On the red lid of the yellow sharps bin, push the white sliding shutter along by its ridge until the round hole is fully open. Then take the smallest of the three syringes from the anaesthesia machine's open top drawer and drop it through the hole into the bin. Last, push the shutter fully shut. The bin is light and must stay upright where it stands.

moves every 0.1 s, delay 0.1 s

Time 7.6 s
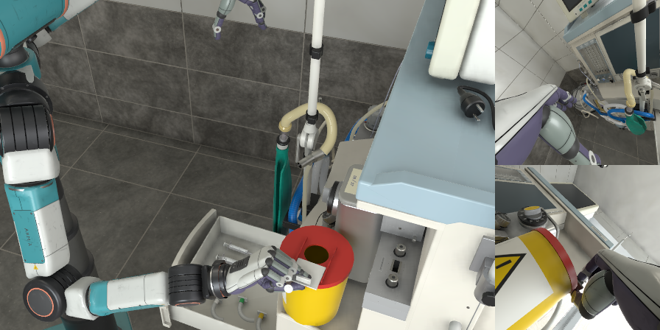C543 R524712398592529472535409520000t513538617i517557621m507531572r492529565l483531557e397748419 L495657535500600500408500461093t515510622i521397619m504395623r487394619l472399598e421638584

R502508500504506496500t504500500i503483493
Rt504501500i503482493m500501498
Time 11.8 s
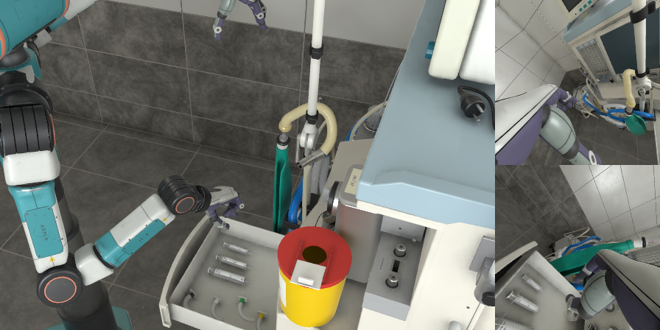C543 R488771489533594491547492588011t515527622i515569623m506537587r491531578l482533571e398752430 L495657534500600500408500461093t515510622i521397619m504395623r487394619l472399598e421638584

R507533518497493509500e519502513
R504524512498495507500
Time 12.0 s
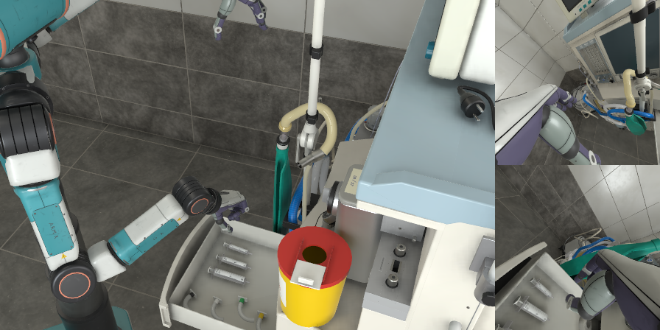C543 R489779493527596489542498591011t515527622i515569623m506537587r491531578l482533571e402753434 L495657535500600500408500461093t515510622i521397619m504395623r487394619l472399598e421638584

R502513506
hold
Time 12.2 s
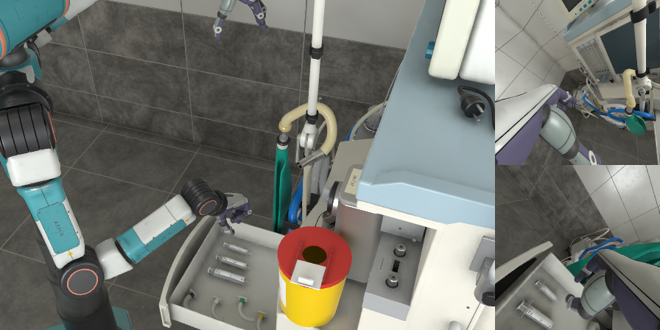C543 R490783495524597489540500591011t515527622i515569623m506537587r491531578l482533571e404753435 L495657535500600500408500461093t515510622i521397619m504395623r487394619l472399598e421638584

hold
hold
R499513500
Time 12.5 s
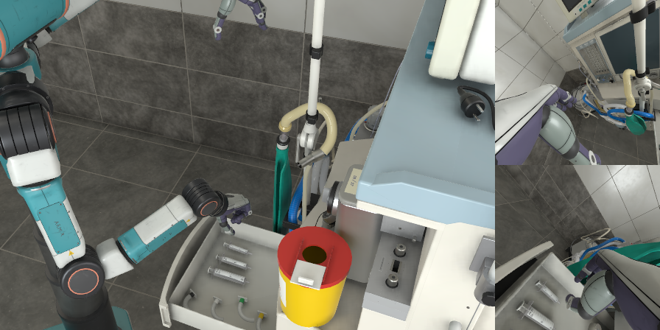C543 R490782495524596489541500591011t515527622i515569623m506537587r491531578l482533571e404753435 L495657534500600500408500461093t515510622i521397619m504395623r487394619l472399598e421638584

R499527500
R498536500
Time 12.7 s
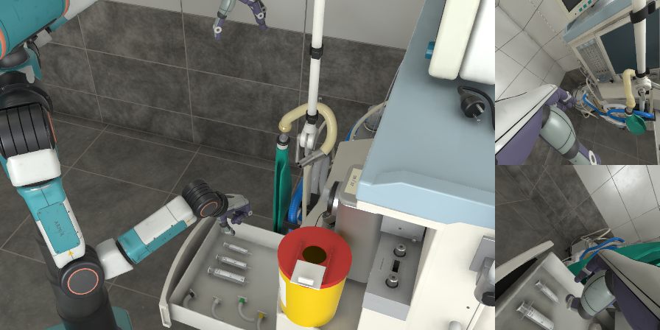C543 R489787495524596489541500591011t515527622i515569623m506537587r491531578l482533571e403753435 L495657535500600500408500461093t515510622i521397619m504395623r487394619l472399598e421638584

R498540500
R499535500
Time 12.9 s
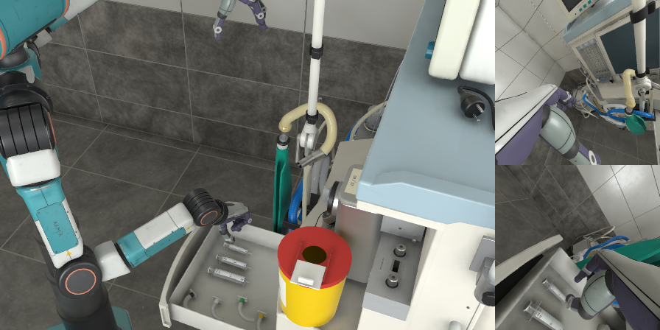C543 R489795495524596489541500591011t515527622i515569623m506537587r491531578l482533571e401753435 L495657534500600500408500461093t515510622i521397619m504395623r487394619l472399598e421638584

R500526500500501500500
R500517500e497502506
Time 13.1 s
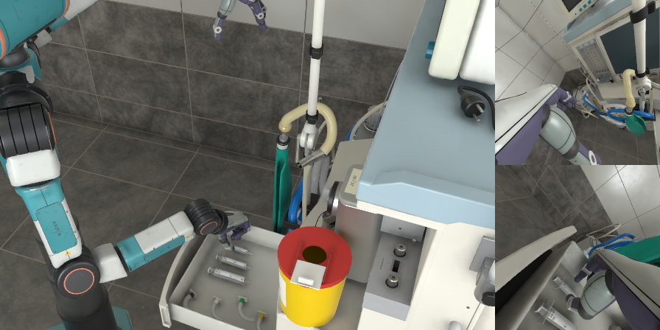C543 R489802495524596489541500591011t515527622i515569623m506537587r491531578l482533571e401754436 L495657534500600500408500461093t515510622i521397619m504395623r487394619l472399598e421638584

R499511500e498501505
R499506500e499500501
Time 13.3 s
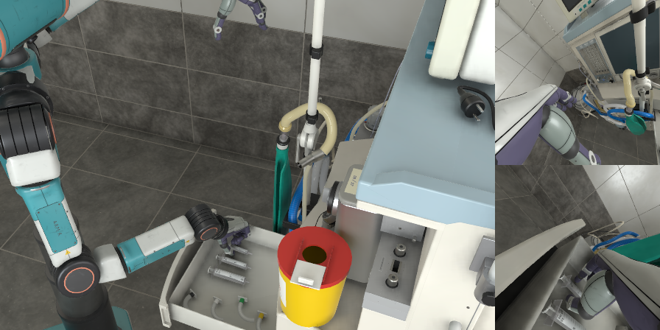C543 R489805495524596489541500591012t515526622i515569623m506537587r491531578l482533571e400754437 L495657534500600500408500461093t515510622i521397619m504395623r487394619l472399598e421638584

hold
hold
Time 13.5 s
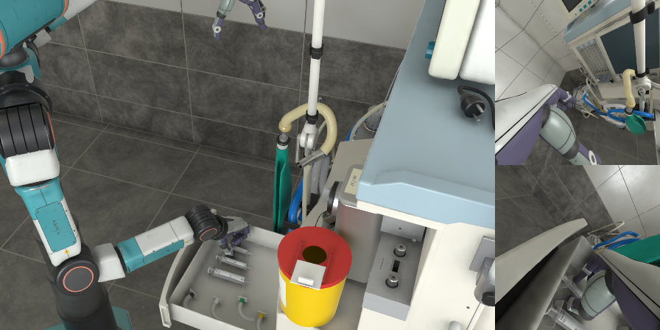C543 R489806495524596489541500591011t513526621i515569623m506537587r491531578l482533571e400754437 L494657534500600500408500461093t515510622i521397619m504395623r487394619l472399598e421638584

Rt502500501
Ri500497500
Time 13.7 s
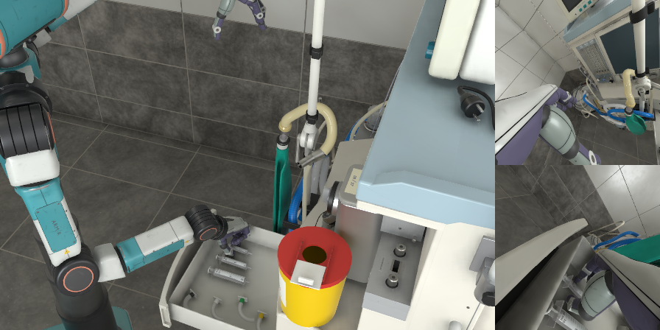C543 R489806495524596488542501591011t514526621i515569623m506537587r491531578l482533571e400754437 L495657534500600500408500461093t515510622i521397619m504395623r487394619l472399598e421638584

Rt502503501i501494499
R500504499i501494499
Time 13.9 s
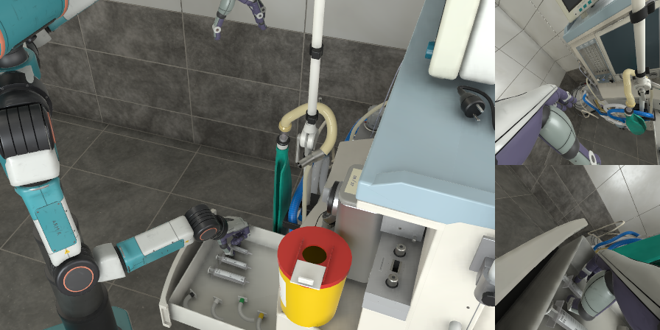C543 R489806495524596488542501591010t514526621i515566623m506537587r491531578l482533571e400754437 L495657534500600500408500461093t515510622i521397619m504395623r487394619l472399598e421638584

hold
R500503499t502504500i500501500
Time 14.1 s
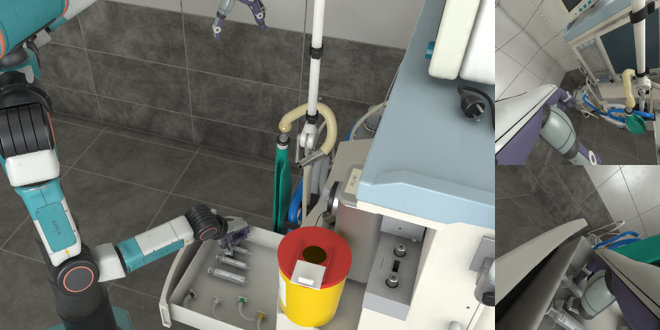C543 R489805495524596488542501591008t514527622i516562622m506537587r491531578l482533571e400754437 L495657534500600500408500461093t515510622i521397619m504395623r487394619l472399598e421638584

Rt501505500
Rt501505500i499503501
Rt501505500
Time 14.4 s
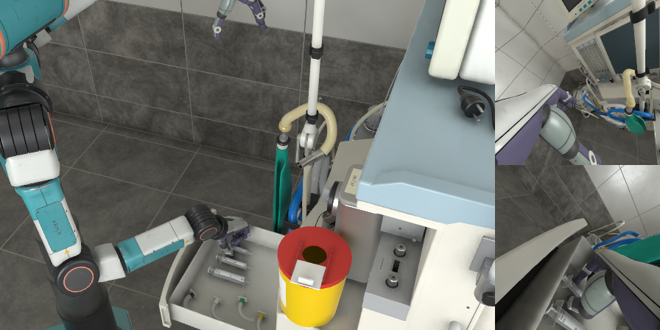C543 R489805495524596488542501591007t514528622i516564622m506537587r491531578l482533571e400754437 L495657534500600500408500461093t515510622i521397619m504395623r487394619l472399598e421638584

Rt502505500
Rt502505500i501497500
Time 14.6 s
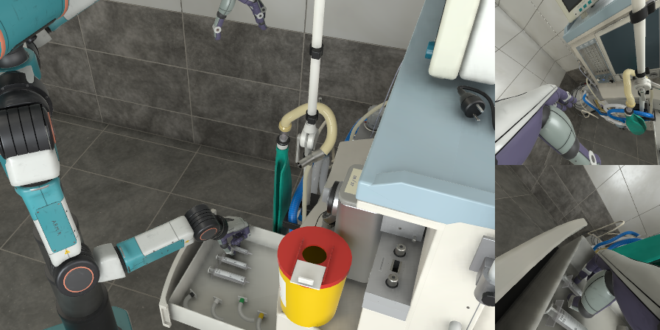C543 R489805495524596488541501591006t513530622i515566623m506537587r491531578l482533571e400754437 L495657534500600500408500461093t515510622i521397619m504395623r487394619l472399598e421638584

Rt502505500i501495499
Rt502505500
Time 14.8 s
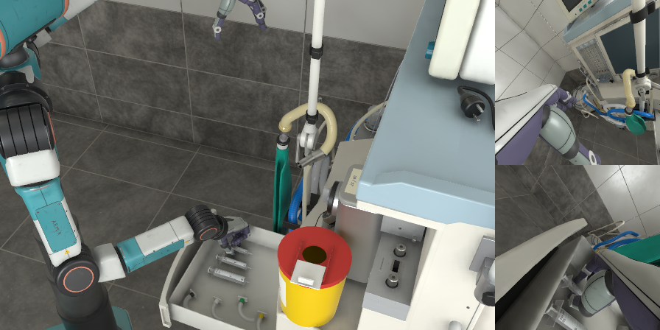C543 R489805495524596489541501591003t513532622i516564623m506537587r491531578l482533571e400754437 L495657534500600500408500461093t515510622i521397619m504395623r487394619l472399598e421638584

R500503500i500496499
Rt502504500i500503500
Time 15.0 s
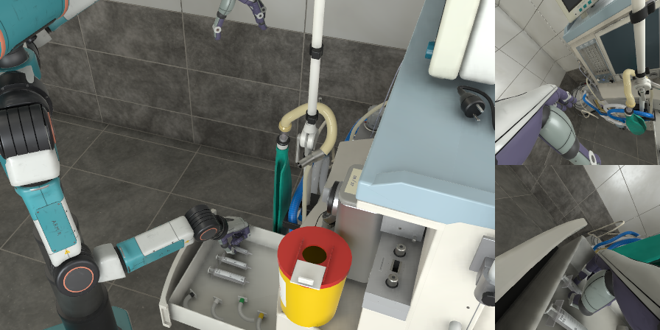C543 R489805495524596489541500591000t513534622i516561622m506537587r491531578l482533571e400754437 L495657534500600500408500461093t515510622i521397619m504395623r487394619l472399598e421638584

Rt502499500i499506501
Rt502505498i500501500m500499499r500500499l501500499
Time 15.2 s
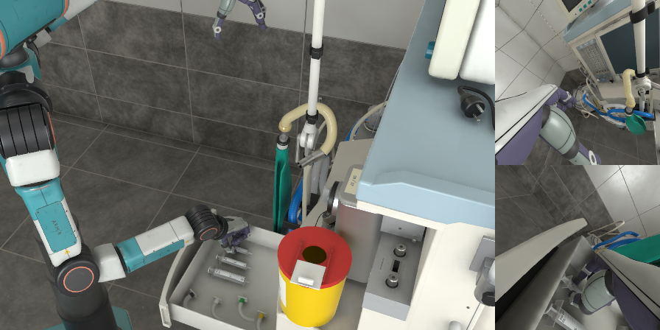C543 R489805495524596489541500591000t513535622i516562622m506537587r491531578l482533571e400754437 L495657534500600500408500461093t515510622i521397619m504395623r487394619l472399598e421638584

Rt503510496i501493499m500498496r500499496l501499496
Rt503515494i502486497l502499496
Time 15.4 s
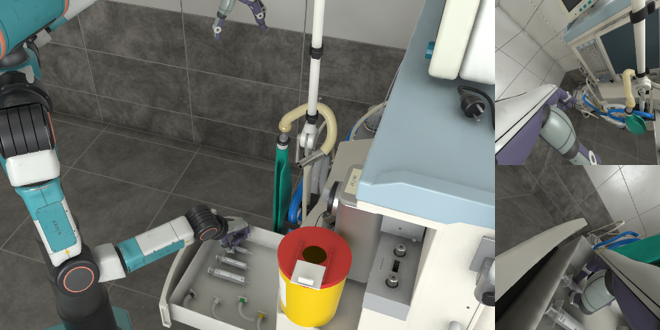C543 R489806495524596489541500591000t513536621i516564622m506536587r491531578l482532570e400754437 L495657534500600500408500461093t515510622i521397619m504395623r487394619l472399598e421638584

Rm500498496r500499496l502499496
Ri502488497m500498496r500499496l502500496
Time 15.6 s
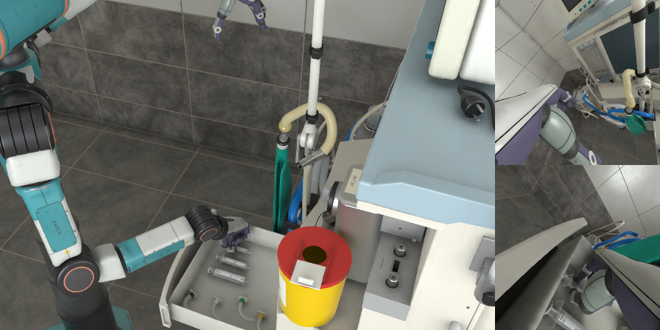C543 R489806495524596489541500591000t514539620i516562622m506535583r492531575l483531567e400754437 L495657535500600500408500461093t515510622i521397619m504395623r487394619l472399598e421638584

Ri502488497m500498496r500499496l501499496
R499500499t502512496m500499496r500499496l501499496
R499492499m501499496r500499496l501499496
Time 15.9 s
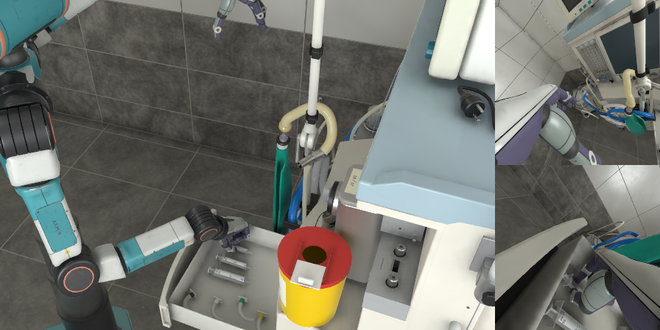C543 R489806495524596489541500591000t514539620i516562622m506534581r492530572l483531563e400754437 L495657534500600500408500461093t515510622i521397619m504395623r487394619l472399598e421638584

R499482499m501499496r500499496l501500496
R500471499t502507497i501493498m500499496r500499496
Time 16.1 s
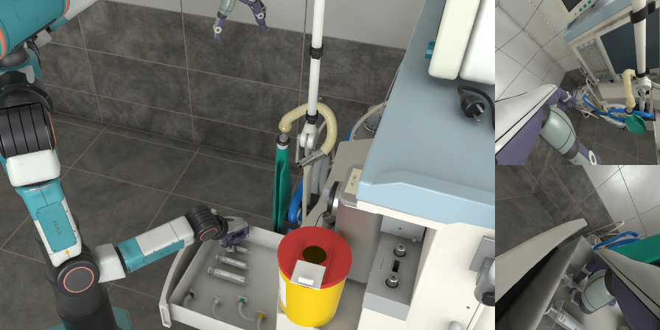C543 R489803495524596489541500591000t514539620i516562622m507533579r492529570l484530561e400754436 L495657535500600500408500461093t515510622i521397619m504395623r487394619l472399598e421638584

R500463499t501503499i500497499m500499496r500499496l500500498
R499455498502501501500m500499496r500500496e503499497
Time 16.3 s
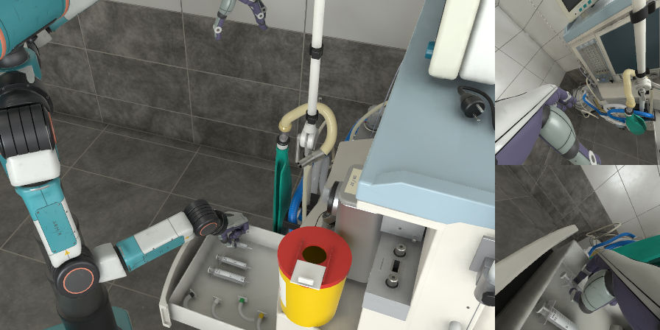C543 R489796495524596489541500591000t514539621i516563622m507533577r492529568l484531559e401753435 L495657534500600500408500461093t515510622i521397619m504395623r487394619l472399598e421638584

R498450495504503501500i500495499m500500496e502499498
R496448490506507501500t501506498i501493499l500501500
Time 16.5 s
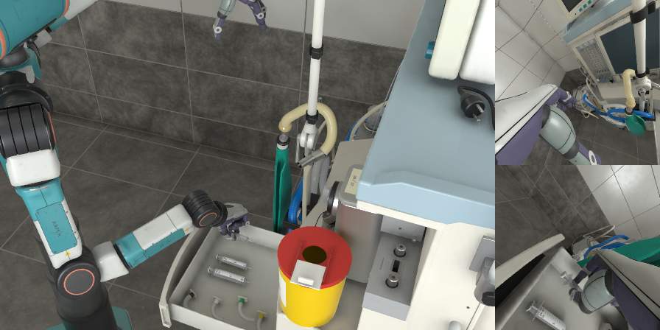C543 R489786494523597491543498590000t514538621i516563622m507532574r492528567l483530558e402753435 L495657535500600500408500461093t515510622i521397619m504395623r487394619l472399598e421638584

R494448486509510502500t501508497i501492498m500500497r500500497
R494450482511511502500t501509497i501490498
